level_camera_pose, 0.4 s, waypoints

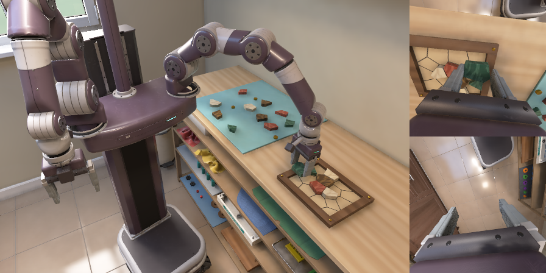R -365 578 524, 0 100 0, 92 0 39, 94. L 330 706 741, 0 100 1, -40 -1 92, 60. Base. Camera 1645, -1 60 80, 100 2 0
R409644381500600500592500539094 L582677435500600501460499592060 B500500500

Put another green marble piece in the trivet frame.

R409645381500600500592500539094 L587682423501600500460500592055
